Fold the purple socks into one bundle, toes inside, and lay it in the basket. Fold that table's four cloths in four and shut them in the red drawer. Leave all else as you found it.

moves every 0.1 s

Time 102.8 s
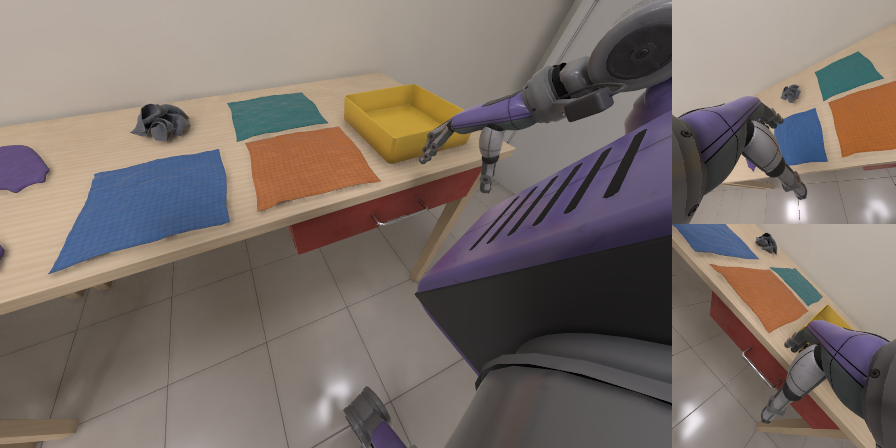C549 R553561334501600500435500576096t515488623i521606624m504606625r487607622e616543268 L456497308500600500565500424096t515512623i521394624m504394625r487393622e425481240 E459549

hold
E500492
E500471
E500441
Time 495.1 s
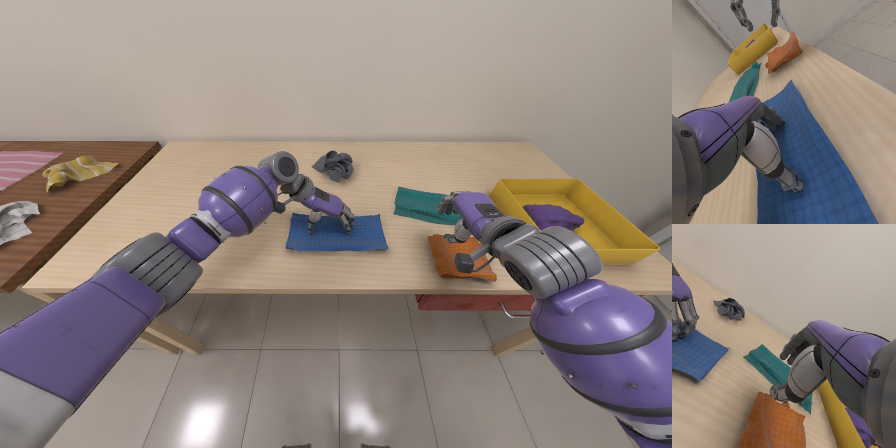C548 R560591332501590544501456590044t514517624i521576625m504576625r488577622e596589230 L495620352501600500400501495090t513505624i521401626m504399625r487401622e435571291 E500548

L492503497499489500500t502501500
L492503497500488500500m500501500
L492503497500488500500t503501500
L492503497499488500500
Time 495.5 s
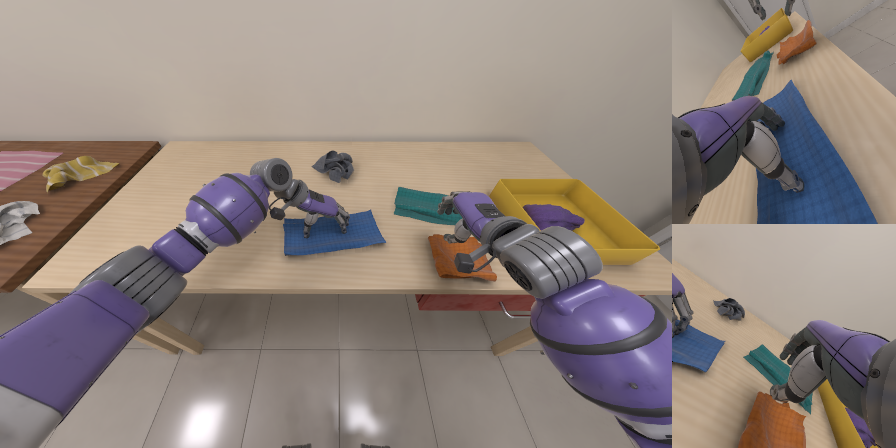C548 R560591332501590544501456590044t514517624i521576625m504576625r488577622e596589230 L492620351501600500402501478090t514505625i521401626m504399625r487401622e429574287 E500548

L492504497499488500500t503501500
L492504497500488500500t503502500m499502500
L492503497500488500500
L491503497499488500500
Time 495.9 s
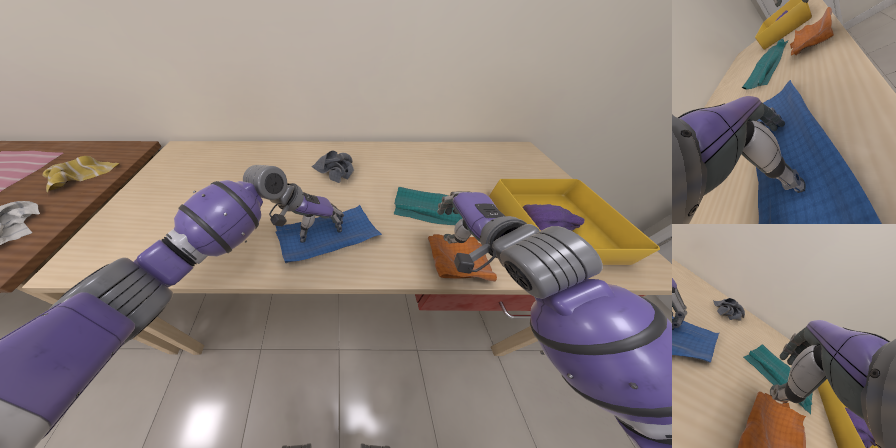C548 R560591332501590544501456590044t514517624i521576625m504576625r488577622e596589230 L489620350501600500408501462090t515506625i521401626m504401625r487401622e424576284 E500548

L492504497499488500500
L492504497500488500500i500500499
L492503496500488500500
L491504496500488500500
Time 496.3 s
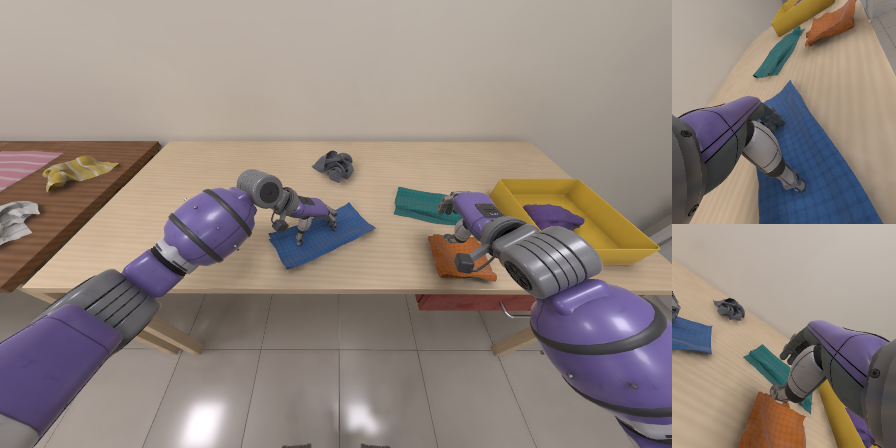C548 R560591332501590544501456590044t514517624i521576625m504576625r488577622e596589230 L486620349501600500416501446090t516506625i521401625m504401625r487401622e420578280 E500548

L492504496500488500500t501501499
L492503496499488500500
L492503496499488499500i500500501m500501501
L492503497500488500500t500501500
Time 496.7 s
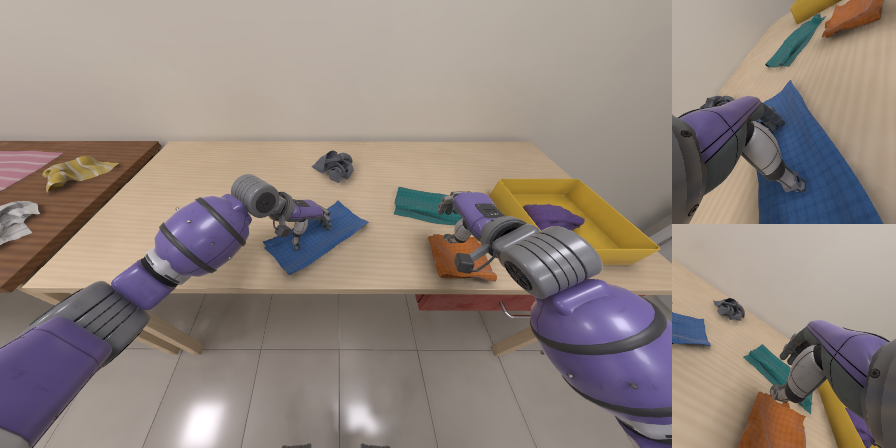C548 R560591332501590544501456590044t514517624i521576625m504576625r488577622e596589230 L483620348501600500426501433091t516506624i521400625m504400625r487401622e417579276 E500548

L492504497500488500500
L492504497499488500500
L492504496499488501500t500501500
L492504495500488501500t500501500
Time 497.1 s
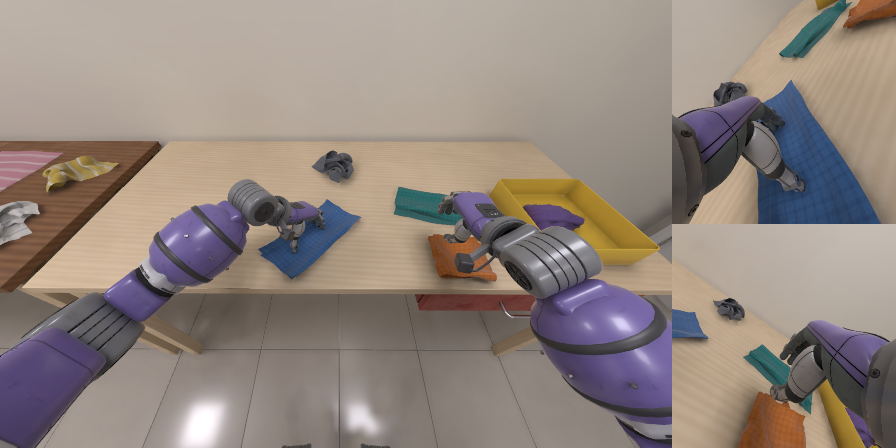C548 R560591332501590544501456590044t514517624i521576625m504576625r488577622e596589230 L481620347501600501437501422090t515506624i521401626m504400625r487401622e415581273 E500548

L493504495499488500500
L493504495499488500500
L493504495499488500500
L493504495499488501500
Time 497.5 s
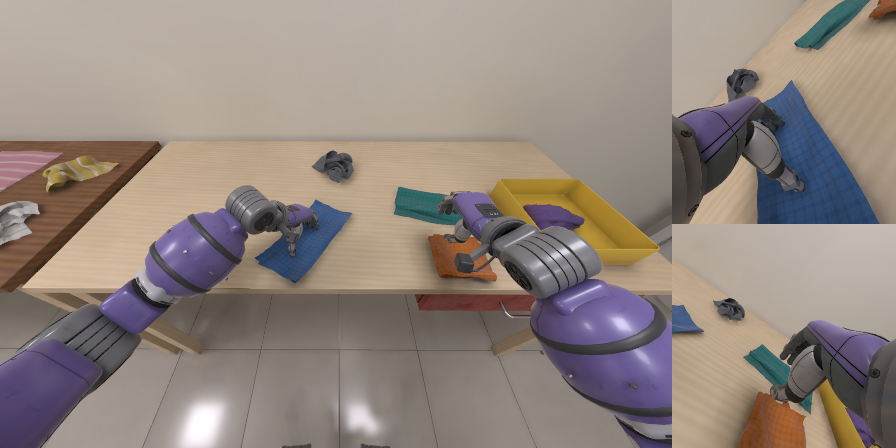C548 R560591332501590544501456590044t514517624i521576625m504576625r488577622e596589230 L478620345501600501453501412090t515506624i521401626m504400625r487401622e415584270 E500548

L493504494500488501500
L493504493500488500500
L493504493499488500500
L493504493499488500500
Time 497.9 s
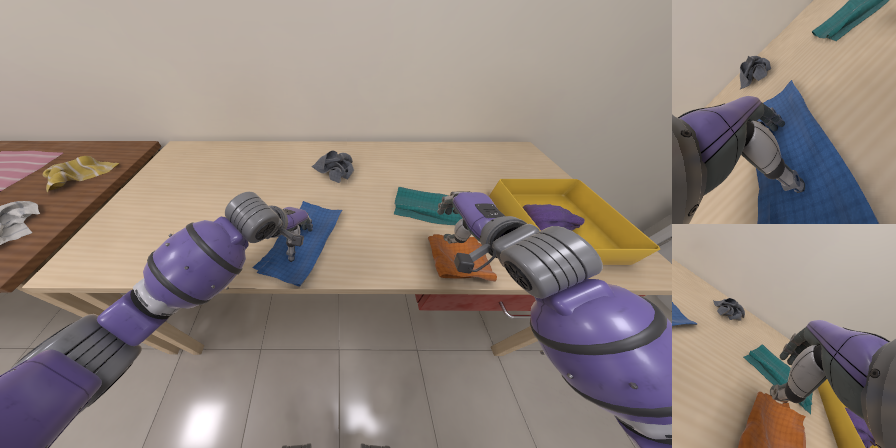C548 R560591332501590544501456590044t514517624i521576625m504576625r488577622e596589230 L476620343501600501469501405090t515506624i521401626m504400626r487401622e415586267 E500548

L493504493499488500500
L493504492499488500500m499502500
L494504491499489501500
L494504489499490501500
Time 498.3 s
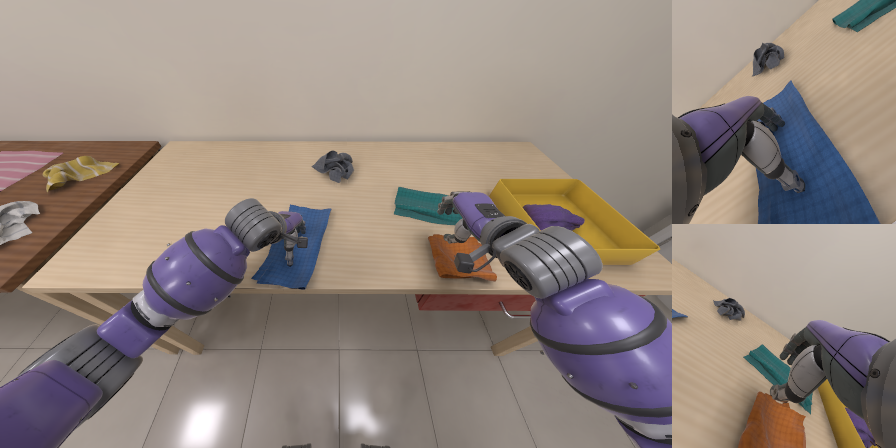C548 R560591332501590544501456590044t514517624i521576625m504576625r488577622e596589230 L473620340501600501483501402090t515506624i521401626m504401625r487401622e415588264 E500548

L494503485500491500500m500502500
L494504482500491500500
L495504483499493500500
L496503486499495500500m500501500
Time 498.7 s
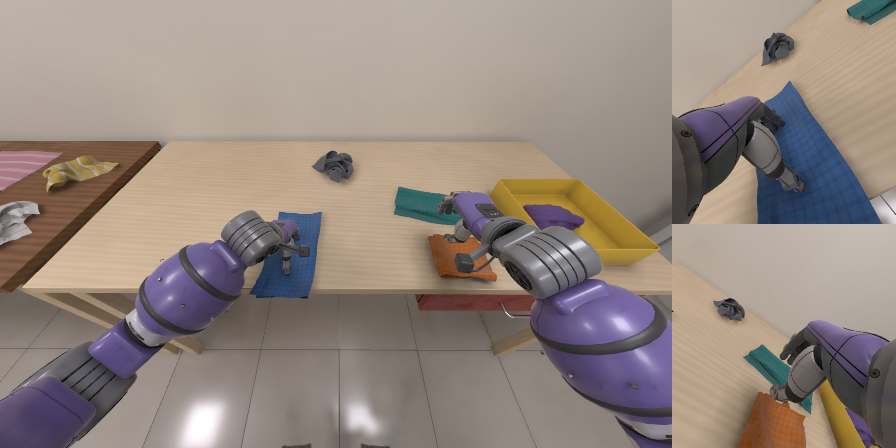C548 R560591332501590544501456590044t514517624i521576625m504576625r488577622e596589230 L471620334501600501495501400090t515506624i521401626m504401625r487401622e414591260 E500548

L498503491500496500500m500501500
L499503495
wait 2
Lm500500501
hold
L500501498
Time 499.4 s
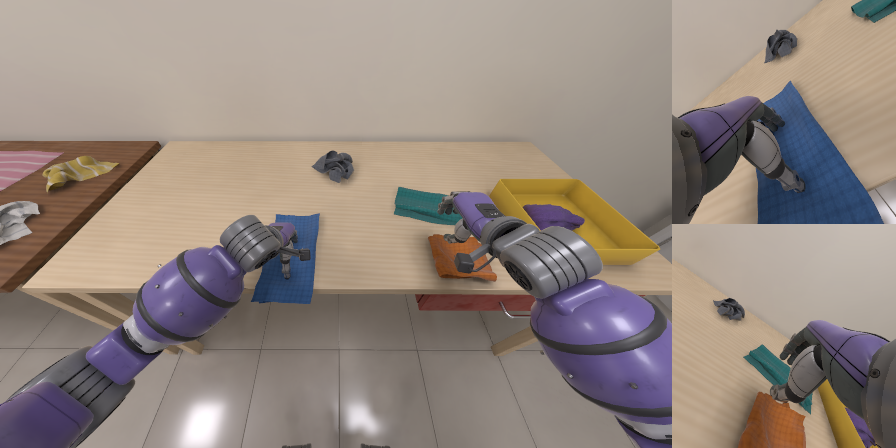C548 R560591332501590544501456590044t514517624i521576625m504576625r488577622e596589230 L470620331501600501498501400090t515506624i521401626m504401625r487401622e414591258 E500548

L500494497502500501500t500498501m500501500r500503500
L500485495506500501500t500493502i500502501m500502500r500505500
L499475491510500500500t500490502i500504501m500503500
L499473487512500500500t500503499i500499499m500500499r500501500
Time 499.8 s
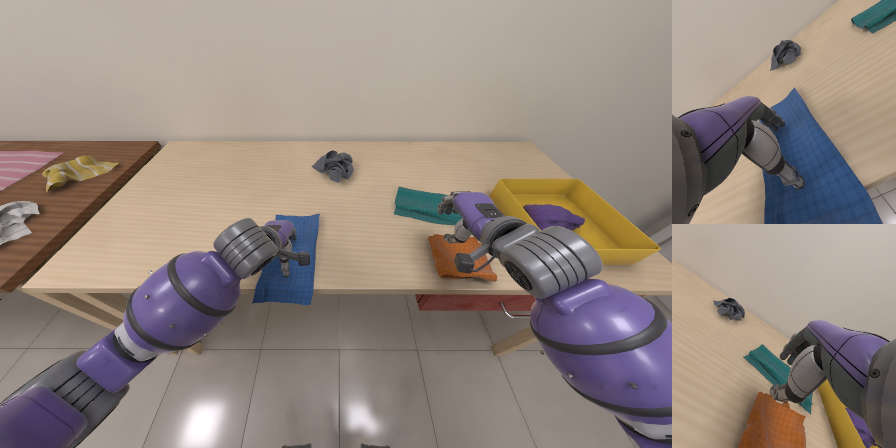C548 R560591332501590544501456590044t514517624i521576625m504576625r488577622e596589230 L470615330500600507498507400085t515502626i521402626m504402626r487405622e412591256 E500548

L500481485512500500500t500503498i500501499m500503500
L500491482513500501500t500502498i500501499m500504500r500501500
L500498477515499501500t500498499i500504500
R500500500 L500501472516500500500t500496500i500504500m500504500r500503500e486502464
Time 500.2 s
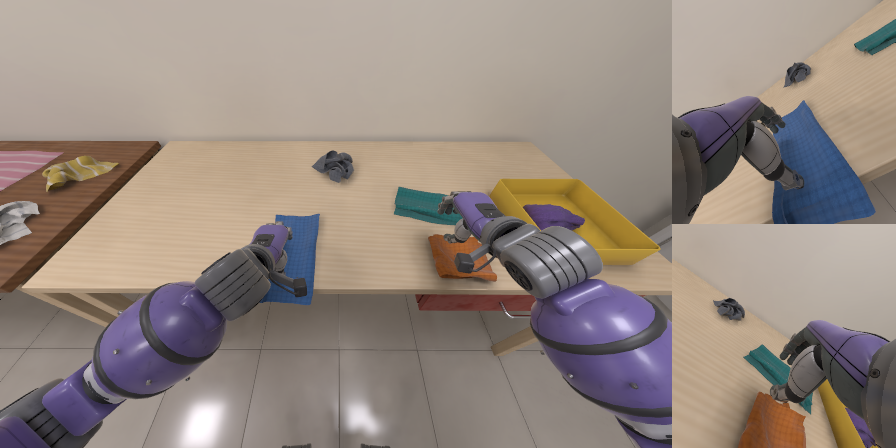C548 R560591332501590544501456590044t514517624i521576625m504576625r488577622e596589230 L470608322499596529499529404081t515501624i521405626m504407625r487406622e408592247 E500548

L501502468516500499500t500498500i500499500m500501500e485500460
L500503467516500500500t500494501i500502500m500502500r500504500
L500504469516500500500t500497500i500503500m500503500
L500505472516500500500t500496500i500504500m500504500r500504500
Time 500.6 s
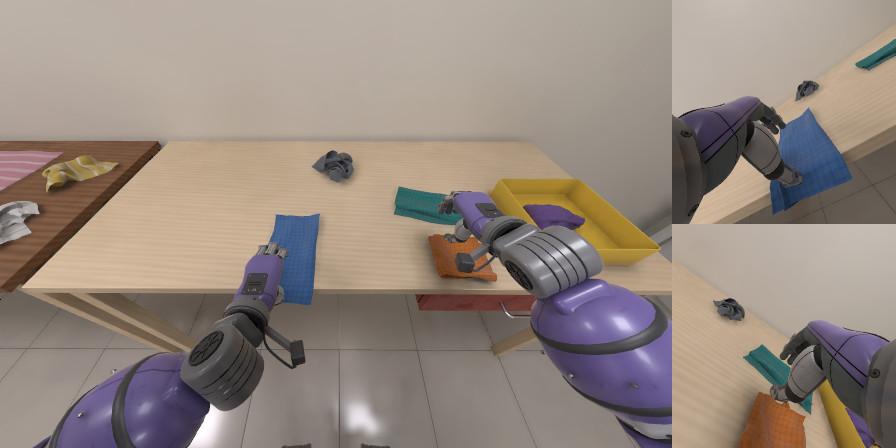C548 R560591332501590544501456590044t514517624i521576625m504576625r488577622e597589230 L470608310501586551499551414073t515497625i521408626m504409625r487410622e402592229 E500548

L500506478516500500500t500497500i500504500r500502500
L500509483516500500500t500496500i500504500m500503500r500503500e497496475
L499514486516500501500i500504500
L499519488516499501500t500497500i500501500r500503500
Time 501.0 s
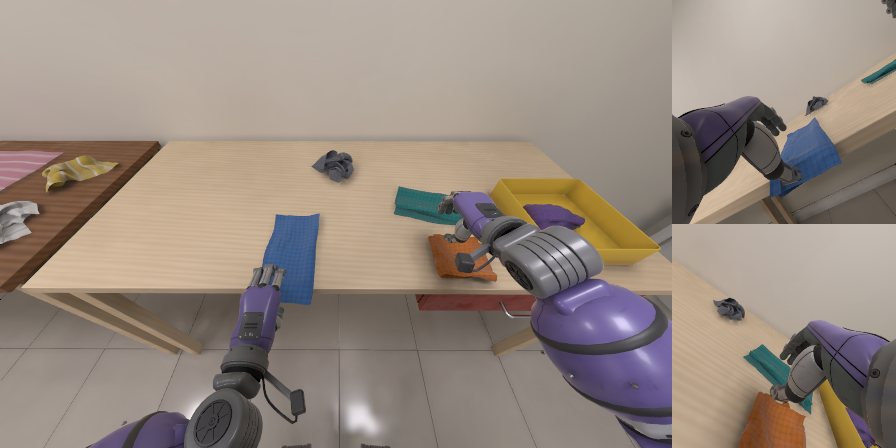C548 R560591332501590544501456590044t514517624i521576625m504576625r488577622e597589230 L470612302501571570499570429065t515493625i521413626m504413625r487413622e401590217 E500548

L500523490516500500500t500501500r500501500
L501526493516500500500t500501500r500503500
L501526497515500500500t500496500i500503500m500502500r500502500
L500523503514500500500t500498500m500503500r500502500
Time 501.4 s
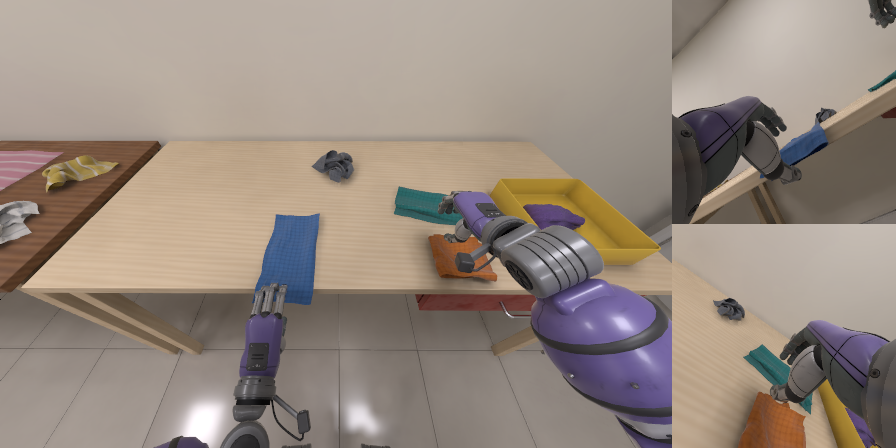C548 R560591332501590544501456590044t514517624i521576625m504576625r488577622e597589230 L470621299500554584499584446063t515492625i521413626m504414625r487416622e405593213 E500548

L500519513511501500500t500497500i500504500m500504500r500501500
L500513520507500500500t500497500i500501500m500502500
L500507520504500500500t500501500
L500502516t500499500i500501500m500501500
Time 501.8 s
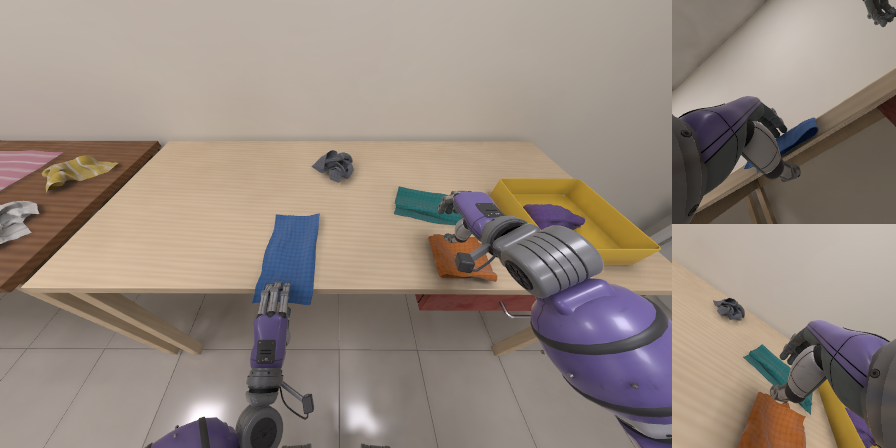C548 R560591332501590544501456590044t514517624i521576625m504576625r488577622e597589230 L470627305501543590499590457057t515489625i521416626m504417625r487417622e410597219 E500548

hold
L500500502t500499500
hold
hold
L500497501t500498500i500503500m500502500r500503500
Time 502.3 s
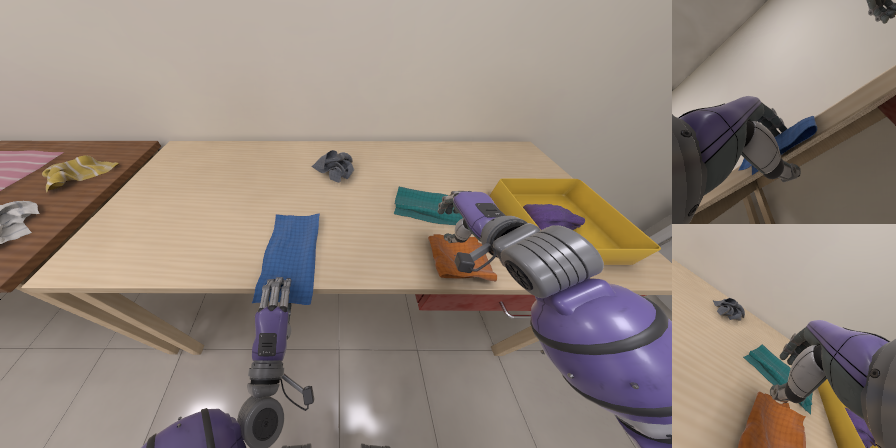C548 R560591332501590544501456590044t514517624i521576625m504576625r488577622e597589230 L470627308501542591499591458056t515489625i521417626m504418626r487417622e411597220 E500548

L500494501499500499500t500496500i500502500r500505500
L500495500t500499500m500502500r500502500
L500497499t500496500i500505500m500505500r500505500
L500498499t500496500
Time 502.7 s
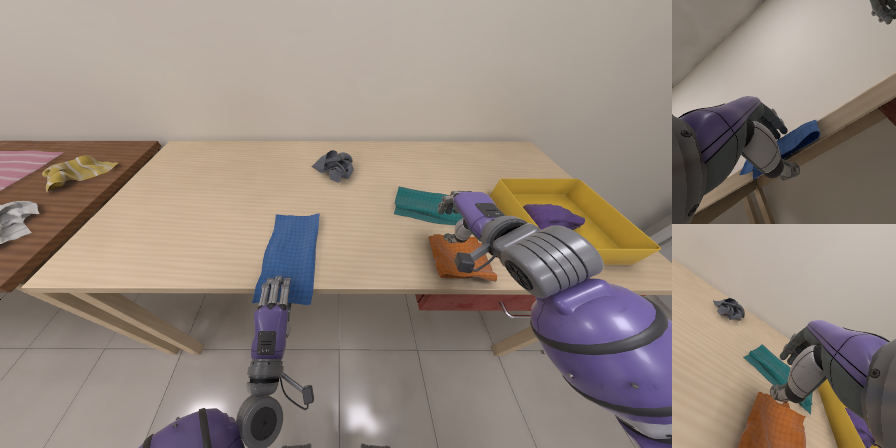C548 R560591332501590544501456590044t514517624i521576625m504576625r488577622e597589230 L470625309502543590500590457051t515486625i521419626m504420626r487420622e410597219 E500548

L500497499t500496500i500505500m500505500r500505500
L500497499t499496500i500504500m500503500r500503500
L500498499t500497499r500504500
L500498499t500499500i500503500m500502500r500502500
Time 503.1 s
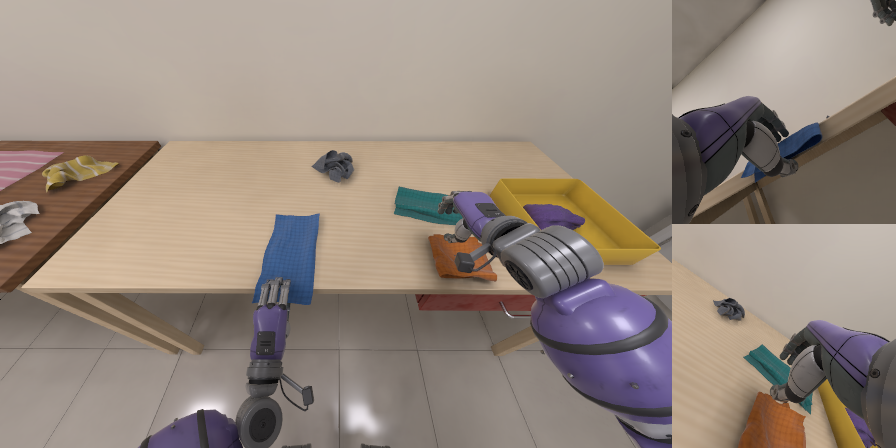C548 R560591332501590544501456590044t514517624i521576625m504576625r488577622e597589230 L470624308502543590500590457039t515481624i521426626m504426626r487427622e409596219 E500548

L500498499t500496500i500505500m500505500r500505500
L500498499t500496500
L500497499t500495500i500505500m500505500r500505500
L500497499t500495500m500504500
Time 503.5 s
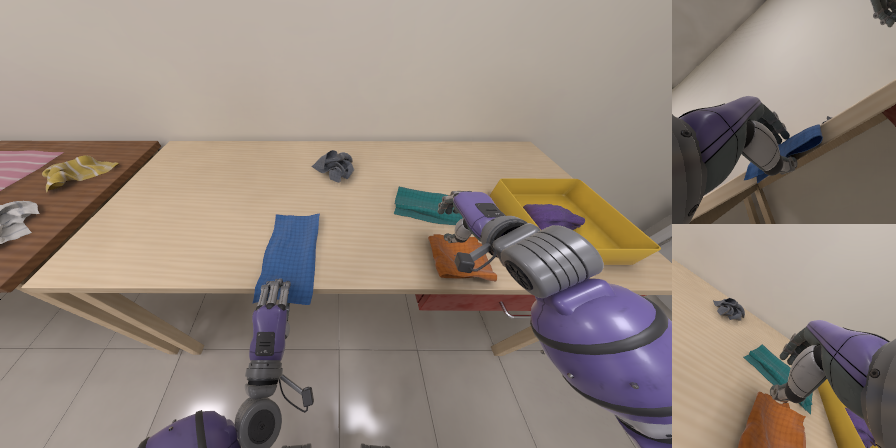C548 R560591332501590544501456590044t514517624i521576625m504576625r488577622e597589230 L470623308502543590500590457030t515477624i521432626m504431626r487432622e409596219 E500548

L500498499t500496500i500505500m500505500r500504500
L500498498t500496500
L500498498t500497499i500503499m500501499r500506500
L500498499t500492498i500505499m500502499r500507500
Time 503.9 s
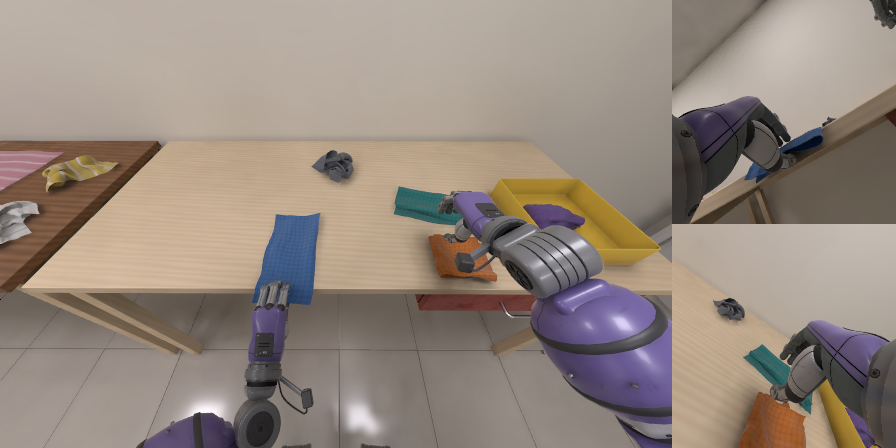C548 R560591332501590544501456590044t514517624i521576625m504576625r488577622e597589230 L470622307502543590500590457020t515472624i521437625m504436625r487436622e409596218 E500548

L500497499m500502499
L500497499t499498501i500503501m500504501r500501500
L500498499i500503501r500501500
L500498499t500499501i500503500m500504500r500501500
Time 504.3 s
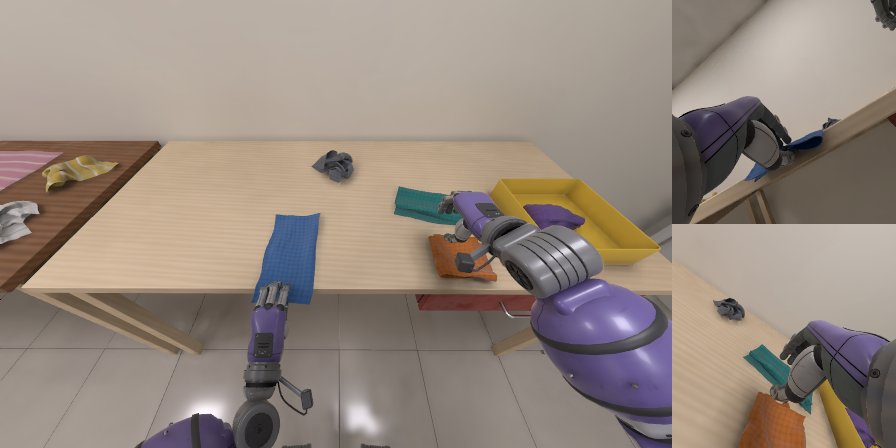C548 R560591332501590544501456590044t514517624i521576625m504576625r488577622e597589230 L470621307502543590500590457012t515467624i521441626m504439626r487441622e408595218 E500548

L500498499t500496500m500504499
Lt500496499i500503499m500502499r500506500
Lt500499500i501500500m500501500r500501500
Lt500498500i500501500r500503500
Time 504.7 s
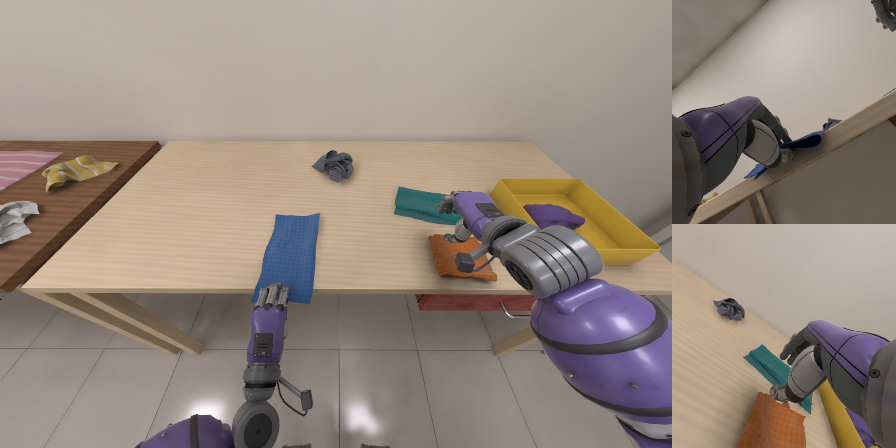C548 R560591332501590544501456590044t514517624i521576625m504576625r488577622e597589230 L470621306502543590500590457006t515464624i521444625m504443625r487445622e408595218 E500548

Lt501494499i500503499m500501500r500502500
Lt501491497i499505498m500502499r500503500
Lm500503499r500503500
Lt500496498i500503499
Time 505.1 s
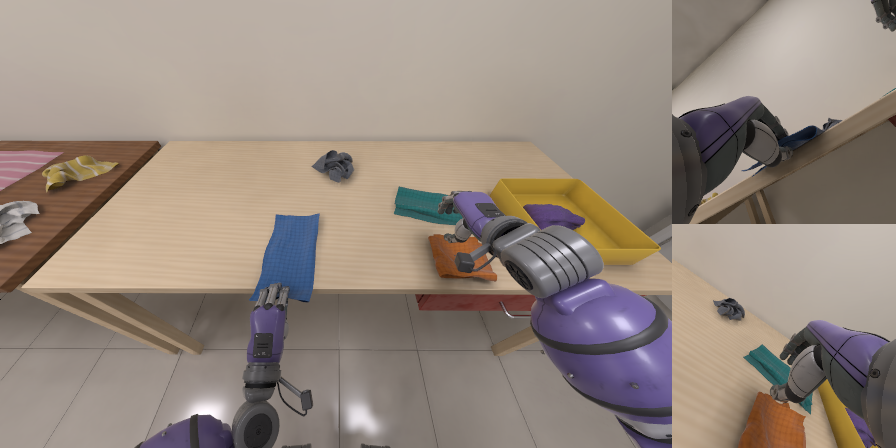C548 R560591332501590544501456590044t514517624i521576625m504576625r488577622e597589230 L470621306502543590500590457001t515460623i521445624m504444624r487449622e408595218 E500548

Lm500501500
Lt501495499i500504499m500501500
L500499500
L500495500499500500500
L500490501497500500500t500496499
L499485502495500501500t500498500i500502500
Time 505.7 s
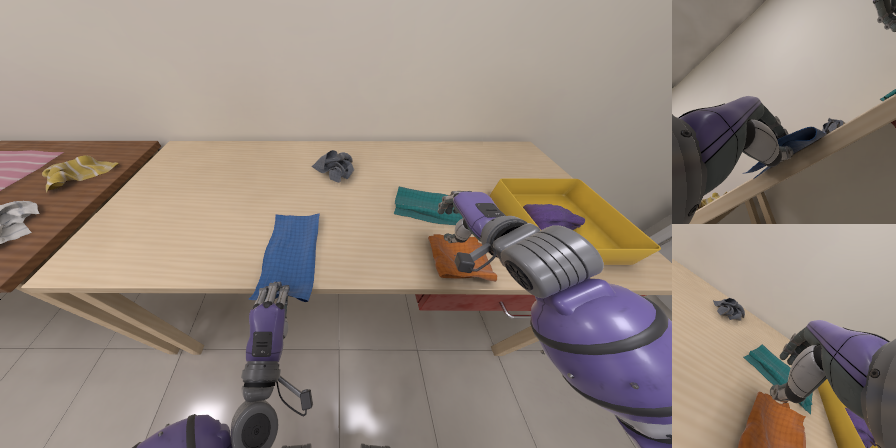C548 R560591332501590544501456590044t514517624i521576625m504576625r488577622e597589230 L470619306502544590500590456001t515460623i521445625m504444625r487449622e407595217 E500548

L499480504494500501500t500499500m500501500r500501500
L500479507493499500500t500499500i500501500e493495503
L500479509492500500500t500499500r500501500e495496505
L500480512491500500500e496498506
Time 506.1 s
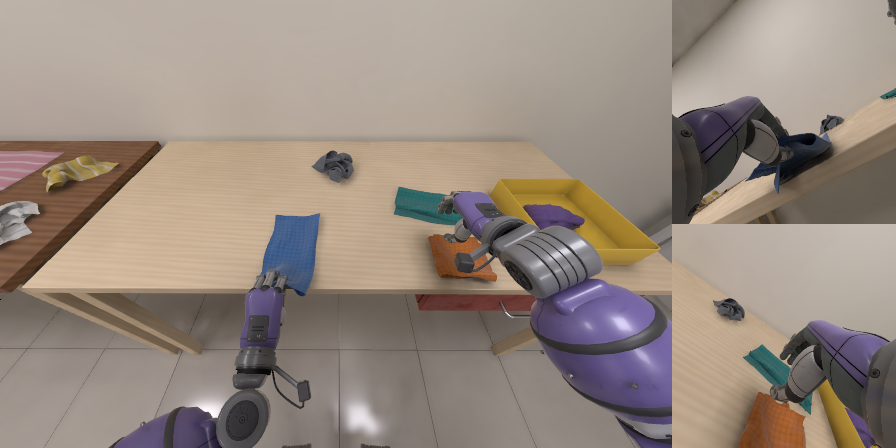C548 R560591332501590544501456590044t514517624i521576625m504576625r488577622e596589230 L470611309501554584499584446001t515461624i521445625m504444625r487450622e404593218 E500548

L500481513492500500500r500501500
L500482515492500500500t500499500
L500484517491500500500
L499486518491500500500
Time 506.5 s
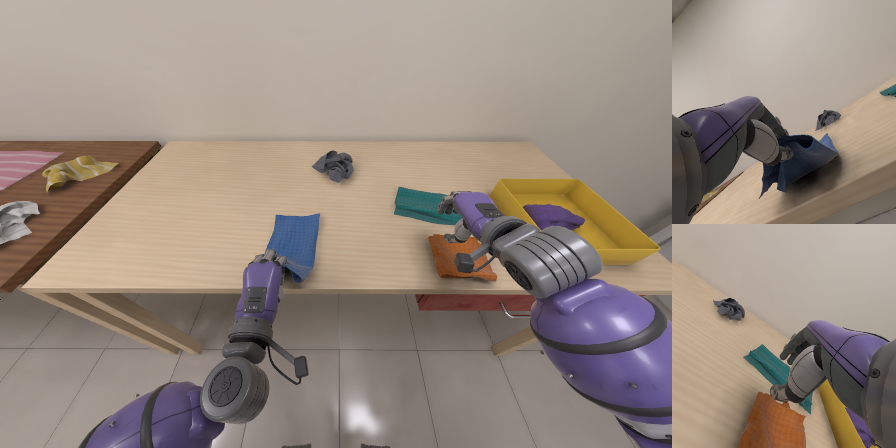C548 R560591332501590544501456590044t514517624i521576625m504576625r488577622e596589230 L470604314501563578499578437002t515462624i521445625m504445625r487451622e404593223 E500548

L499487518490500500500
L500489518489500500500
L500490520489500500500
L500491521488500500500e503498534
